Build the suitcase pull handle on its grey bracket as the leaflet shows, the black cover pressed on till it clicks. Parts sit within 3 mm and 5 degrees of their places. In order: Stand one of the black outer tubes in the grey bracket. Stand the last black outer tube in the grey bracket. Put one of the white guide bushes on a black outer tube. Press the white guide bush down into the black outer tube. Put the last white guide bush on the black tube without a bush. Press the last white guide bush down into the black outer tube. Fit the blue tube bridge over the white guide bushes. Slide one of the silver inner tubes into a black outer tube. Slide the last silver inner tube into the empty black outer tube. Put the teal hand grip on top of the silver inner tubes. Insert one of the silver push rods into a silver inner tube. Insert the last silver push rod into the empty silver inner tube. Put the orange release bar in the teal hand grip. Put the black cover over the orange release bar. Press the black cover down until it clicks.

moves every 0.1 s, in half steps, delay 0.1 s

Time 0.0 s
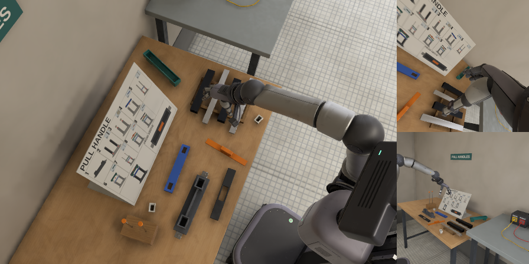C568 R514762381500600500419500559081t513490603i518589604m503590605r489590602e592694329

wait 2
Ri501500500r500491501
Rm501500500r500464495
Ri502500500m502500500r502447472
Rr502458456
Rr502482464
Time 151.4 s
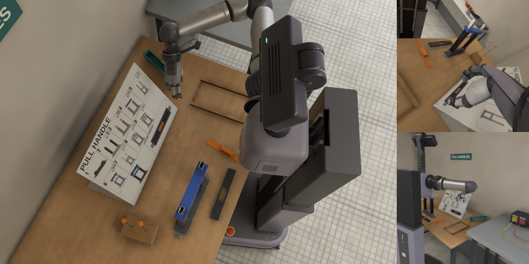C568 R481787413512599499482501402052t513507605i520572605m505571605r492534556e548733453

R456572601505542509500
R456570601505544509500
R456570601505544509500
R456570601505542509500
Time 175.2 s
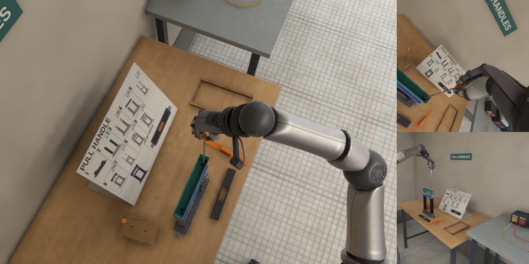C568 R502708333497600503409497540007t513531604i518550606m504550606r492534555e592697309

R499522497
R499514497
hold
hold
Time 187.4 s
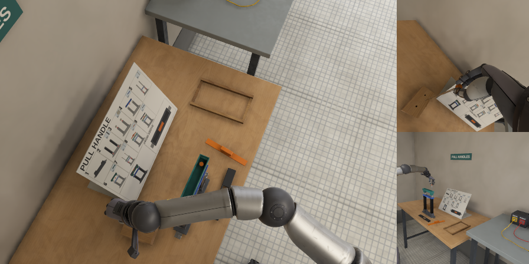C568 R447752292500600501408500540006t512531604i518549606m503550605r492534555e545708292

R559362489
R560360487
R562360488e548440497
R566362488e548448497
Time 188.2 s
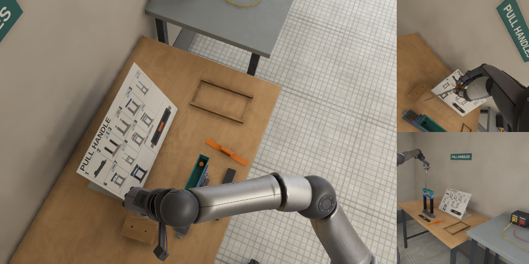C568 R469707289500600501408499540006t512531604i518549606m503550605r492534555e563687292

R593452523e578488536
R576488537501500503500
R552514543
R527532540
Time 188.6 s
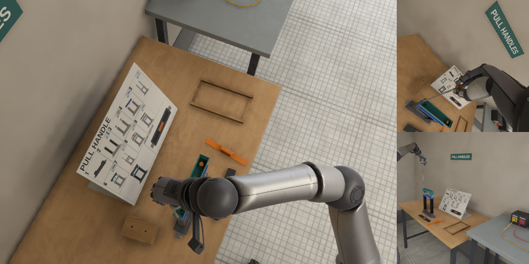C568 R484699293498600501408498540006t512531604i518549606m503550605r492534555e575686299

R511538532
R502534519
R498526508
R499516502
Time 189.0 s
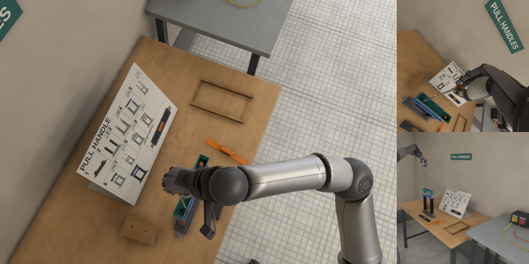C568 R487705299498600501408498540006t512531604i518549606m503550605r492534555e578689302

R498508499
hold
hold
hold
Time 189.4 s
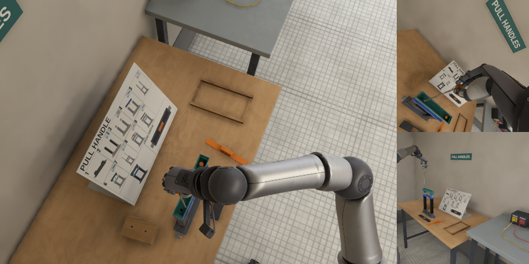C568 R487706299498600501408498540006t512531604i518549606m503550605r492534555e578689302

hold
R497508501497500505500
R495516502497500510500
R496526503497500510500
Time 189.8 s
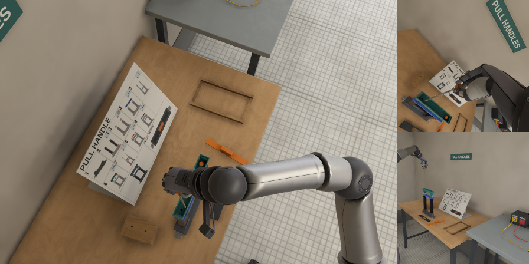C568 R486707299497600500408497540006t512531604i518549606m503550605r492534555e579690303

R498530499
R499526497
R499518497
hold
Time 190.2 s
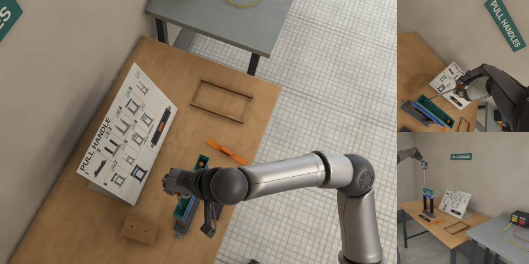C568 R486711299493600500408494540006t512531604i518549606m503550605r492534555e581691304

hold
hold
hold
hold
hold
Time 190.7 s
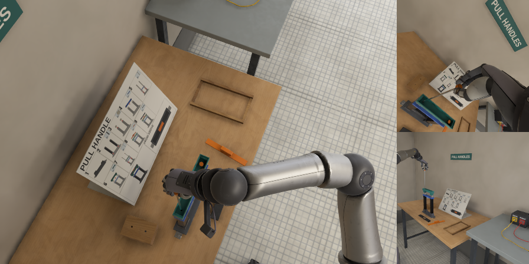C568 R486712299493600500408494540006t512531604i518549606m503550605r492534555e581692305

R501502498e498508504
R502506496
R502508496
R500508496
R499506497
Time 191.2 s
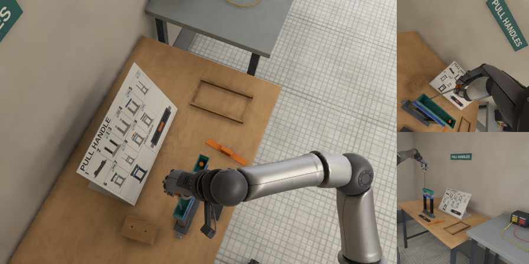C568 R486713299493600500408494540006t512531604i518549606m503550605r492534555e581693305

R499508497
R500508500
R501508498
R501508498
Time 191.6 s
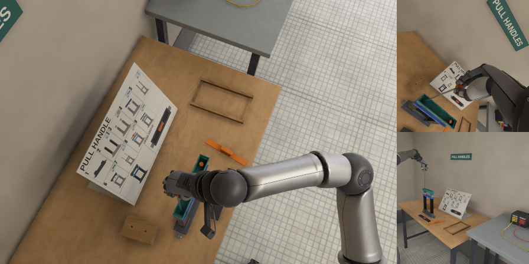C568 R486714299493600500409494540006t512531604i518549606m503550605r492534555e581693306

hold
R501506498
R500506500
hold
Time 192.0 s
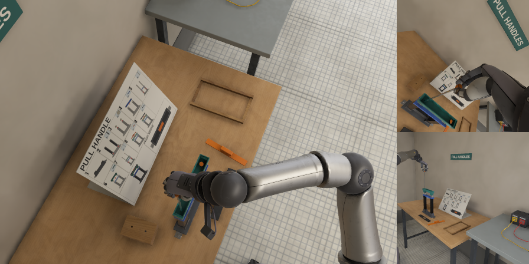C568 R486715299493600500408494540006t512531604i518549606m503550605r492534555e582693306

hold
hold
R499500497
hold
hold
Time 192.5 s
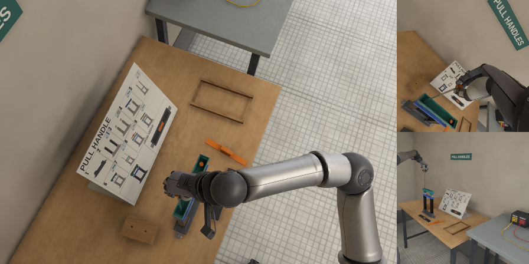C568 R486715299493600500408494540006t512531604i518549606m503550605r492534555e581693306

R497500496
hold
hold
hold
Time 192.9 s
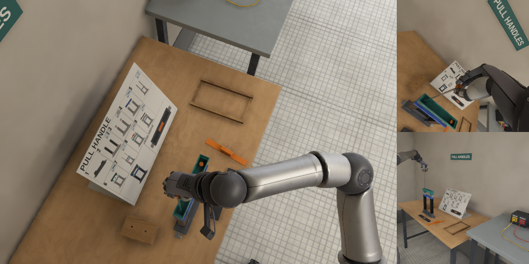C568 R486715299493600500408494540006t512531604i518549606m503550605r492534555e581693306

hold
R501526498
R501554498
R503584499
R503598499e508534524
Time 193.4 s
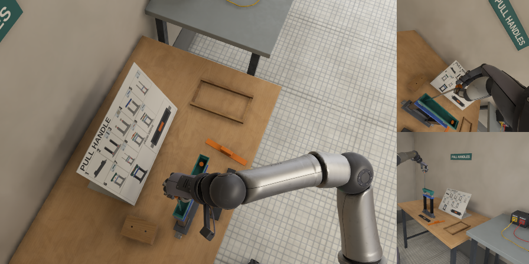C568 R486720299493600500409494540006t512531604i518549606m503550605r492534555e582695307

R501608498498500499500
R501610498
R501608498
R503602499
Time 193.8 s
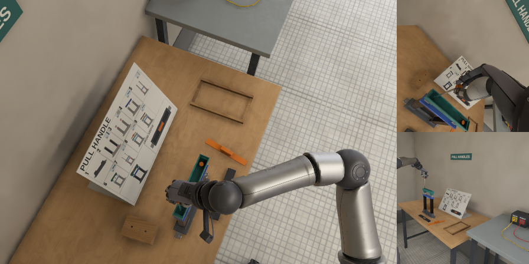C568 R486738299493600499408494540006t512531604i518549606m503550605r492534555e583701311

R504586497e497532514
R501568498
R501550498
R501540498
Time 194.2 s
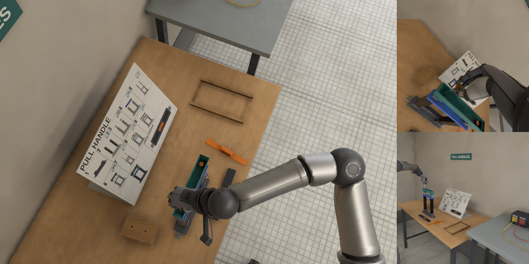C568 R486753299493600499408494540006t512531604i518549606m503550605r492534555e583706313

R501534498
R501530498
R500524500
R501516498
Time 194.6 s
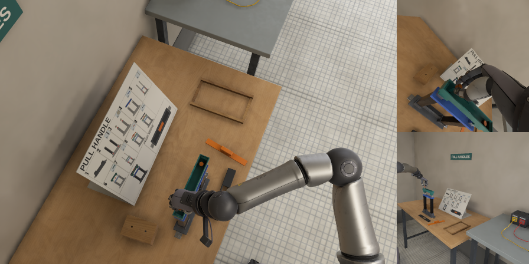C568 R486758299493600499408494540006t512531604i518549606m503550605r492534555e582707313

hold
hold
hold
Rt498494500i500506500m500506500
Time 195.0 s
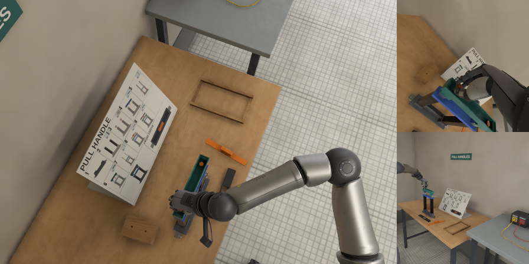C568 R486760298493600499408494540006t512531604i518549606m503550605r492534555e582707314

R498500499t498486499i500511500m500511500
Rt498482498i500511499m500513499
Rt499490500i500506500m500506500
Rt500500501i500499500m500498500
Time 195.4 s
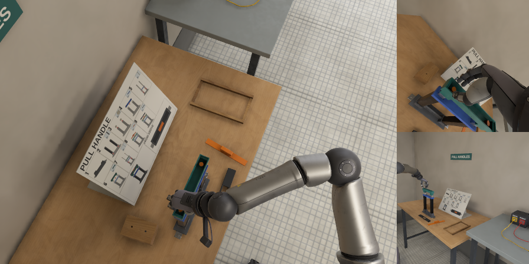C568 R486760299493600499408494540031t510518603i518559606m503562605r492534555e582707313

Rt500506501i499497500m500495500
hold
hold
Ri500499500
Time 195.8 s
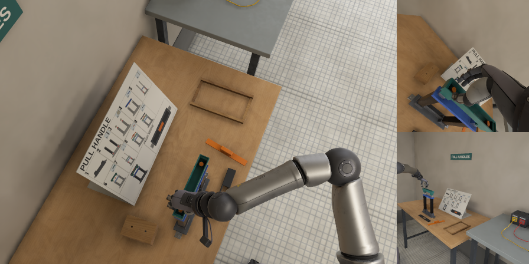C568 R486760299493600499408494540024t510521604i518557606m503558605r492534555e582707313

hold
hold
Rm501499500
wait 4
R502502501
hold
hold
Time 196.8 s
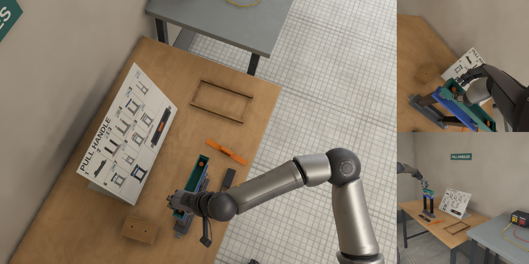C568 R486760299493600499408494540022t510522604i518557606m504556605r492534555e582708314

hold
R499500497
hold
R502488501500502500500t503492501i502507500m502508501
R506466505497504501500
R522456519490510502500t502494500m501506500
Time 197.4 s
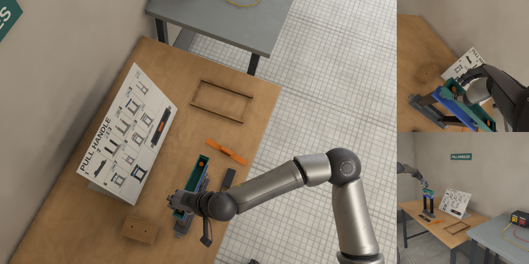C568 R487759299493600499409494540029t511519605i519560606m505561606r492534555e583707313

R546462542479520506500
R573478569468532507500e596528518
R597494594457544510500e620550518
R609502604453550510500e628562511
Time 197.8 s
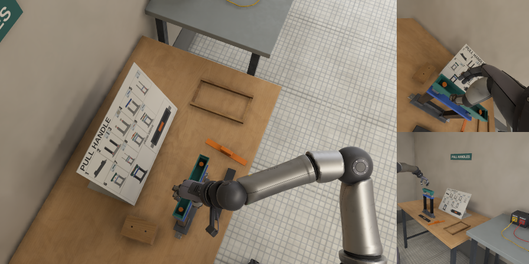C568 R495753306489599487415497552037t513515604i520564606m505564605r492534555e597710316

R614508609450552511500
R612512608451552510500
R605518609451554510500
R590528608455556505500
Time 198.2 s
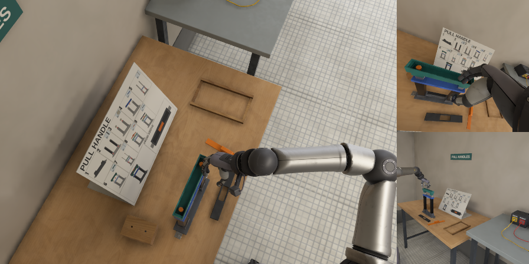C568 R514754324475590464434511574037t513515604i520564606m505564605r492534555e617721315

R570542607459558498500
R540560602465560490500
R507580595472562480500
R486602584484562472500
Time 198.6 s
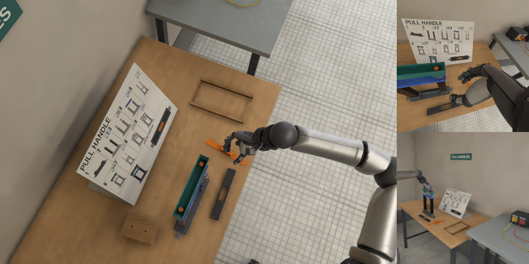C568 R525761342462580454463532587037t513515604i520564606m505564605r492534555e619724314

R480620573497562470500e418490522
R486634560510560469500e422506520
R496642549523558471500
R505644540531556473500
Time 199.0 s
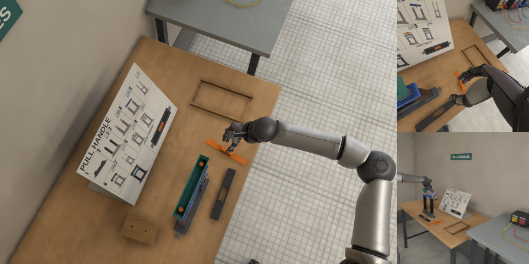C568 R522782355461586466502537593037t513515604i520564606m505564605r492534555e606723318

R509646536535552475500
R511640532536550475500
R512634530534546476500e400548500
R508614524530540479500
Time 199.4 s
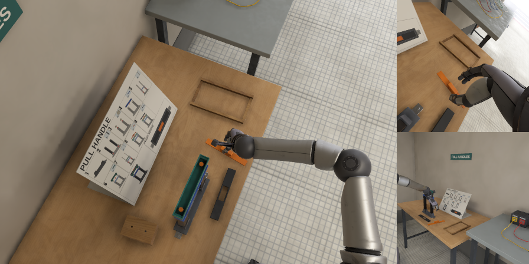C568 R524807363469595494536517592037t513515604i520564606m505564605r492534555e590728319

R507590517523530485500
R504558511516520490500
R504532506509512495500
R501514503
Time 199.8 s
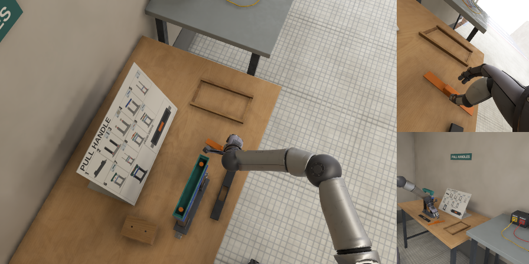C568 R526821367479597511552502585037t513515604i520564606m505564605r492534555e579735318

hold
R501502498
hold
hold
R501518498
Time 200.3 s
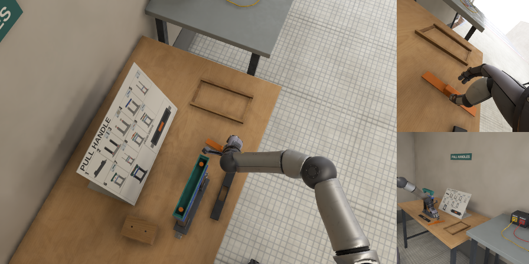C568 R526823367479597513553501585037t513515604i520564606m505564605r492534555e579736318

R498534499501500498500
R499546497
R498542499
R501530498
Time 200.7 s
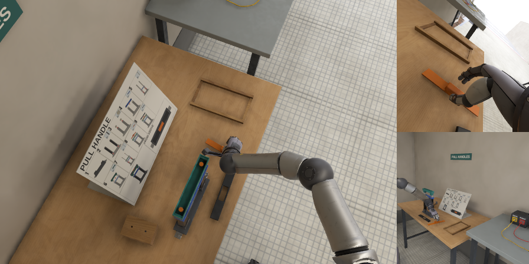C568 R526828367480597513553500585037t513515604i520564606m505564605r492534555e576740317

hold
R501506498
hold
hold
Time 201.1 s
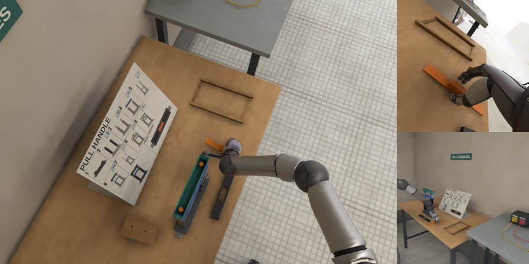C568 R526831367480597513553500585037t513515604i520564606m505564605r492534555e575741316

hold
Rt501506500i498494500m498494500
Rt501514500i498487500m498487500
hold
Rt501508500
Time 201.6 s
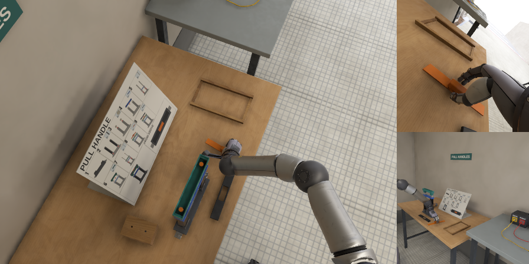C568 R526831367480597513553500585020t513523604i518555606m503556606r492534555e575741316

hold
Rt500505500i500495499m500497500
Rt500507499i500493498m500497499
Rt500509498i500492497m501496498
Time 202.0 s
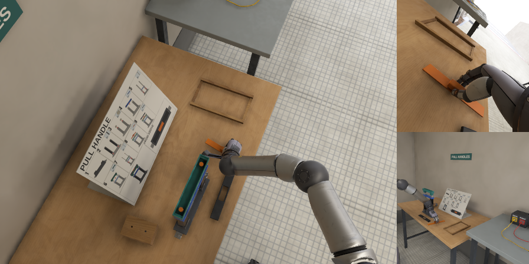C568 R526831367480597513553500585013t514526605i518551606m503552606r492534555e575741316

Rt500511497i499491497m501496498
Rt500513496i499491496
Rt500514495m500496498
hold
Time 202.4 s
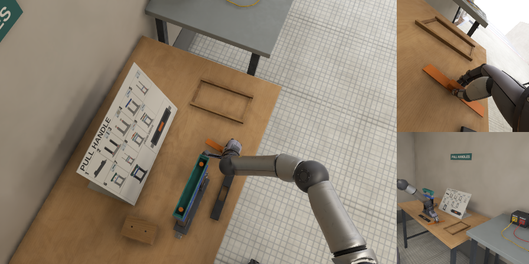C568 R526831367480597513553500585012t513527605i518550605m504551605r492534555e575741316

hold
R500476500500498500500
R500450500500494500500
R502420501497486501500e550450516
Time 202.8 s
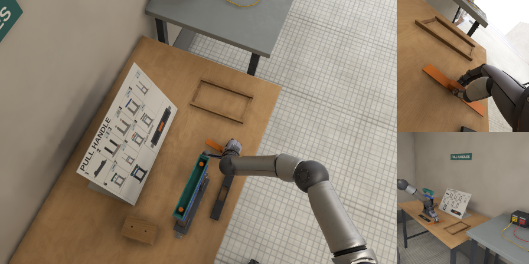C568 R526829367480597513553500585012t513527605i518550605m504551605r492534555e577739317

R507406499493474501500
R509384500489458499500
R513364502485446499500
R513350500483436498500
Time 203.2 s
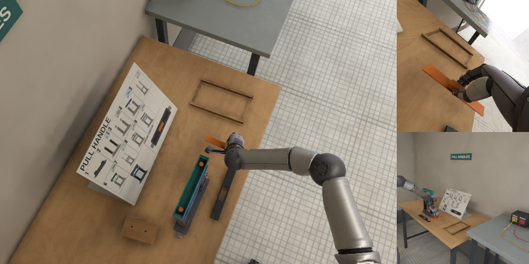C568 R527812367478597505538504593012t513527605i518550605m504551605r492534555e590728319

R513346500481432498500e606454492
R512344497481430498500
R509344495480430499500
R503348484480428504500
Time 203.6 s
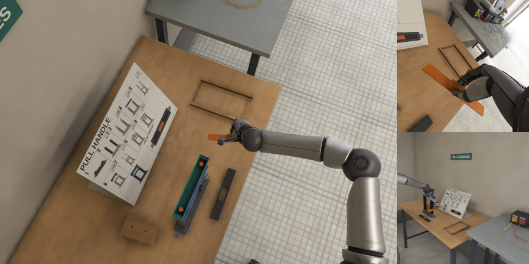C568 R530786367481597486500514599012t513527605i518550605m504551605r492534555e606720317

R493354468480428508500
R481366442478428514500
R468380420478432518500
R454404398478438523500
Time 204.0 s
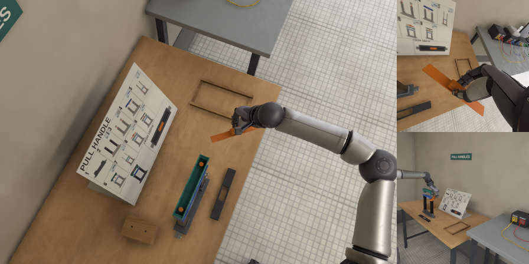C568 R529762360485593468459524588012t513527605i518550605m504551605r492534555e611717316

R441422384481444524500e498496499
R426442377489446523500e486496502
R414456376501446521500e471492504
R400474380518446518500
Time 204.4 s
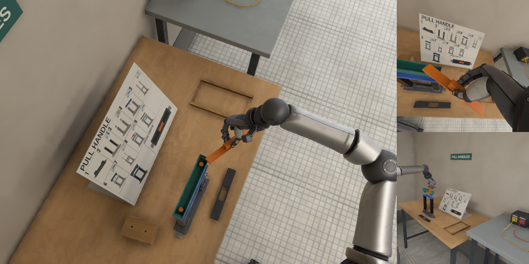C568 R520749343485588455432524570012t513527605i518550605m504551605r492534555e610716316

R391488385531448513500
R391506394541452511500
R399520406542458509500
R429536436532472507500
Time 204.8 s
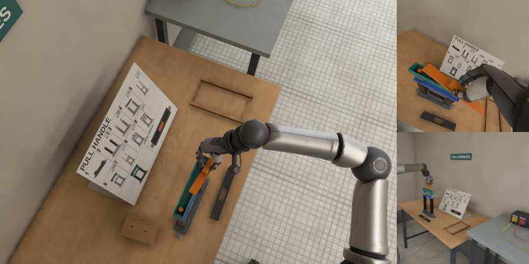C568 R500746322491594468411507545012t513527605i518550605m504551605r492534555e598710316

R459542465518484504500
R486536487e489512504
R497524496
hold
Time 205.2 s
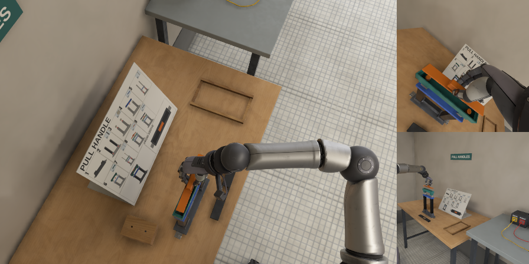C568 R493753316492597478407500536012t513527605i518550605m504551605r492534555e594711316

hold
hold
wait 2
R501504498
R499508497499502497500
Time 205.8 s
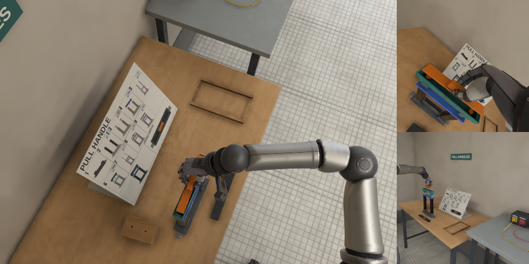C568 R493753316492597478407500536012t513527605i518550605m504551605r492534555e594711316

R498512499497504496500
R498514499498504495500
R500516500498504495500
R501516498498504495500
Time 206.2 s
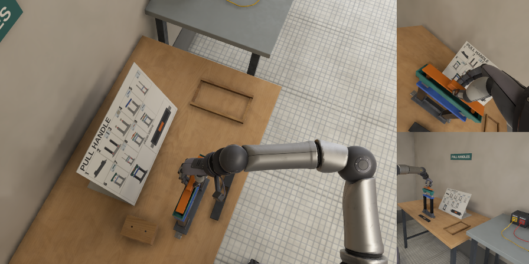C568 R493756316494597477408503538012t513527605i518550605m504551605r492534555e593711316

R501516498
R499514497499504497500
R498514499
R498514499
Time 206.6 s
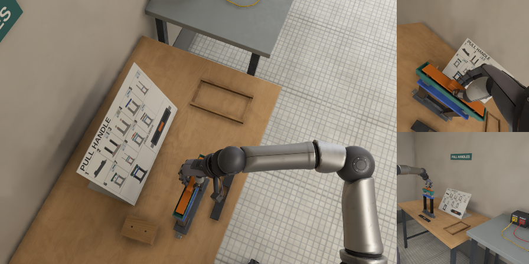C568 R493758316495597476409505540012t513527605i518550605m504551605r492534555e592711316

R501514498
R501512498
R501508498
hold
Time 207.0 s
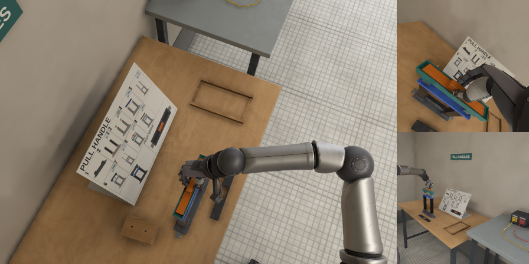C568 R493760316495597476409505540012t513527605i518550605m504551605r492534555e592712316

hold
Rt499503500i500500501m499500501
Rt498491500i500511500m500510500
Rt497483498i499510499m501512498
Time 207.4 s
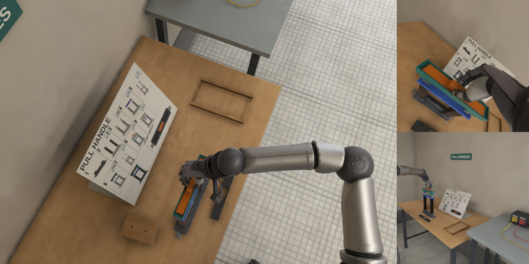C568 R493760316495597476409505540016t512525605i518553606m503553605r492534555e592712316

Ri499510498m502511497
Rt499495499i500505499m502511497
Rt500504500i501501500m501505500
Rt500506501i501498501m499498502
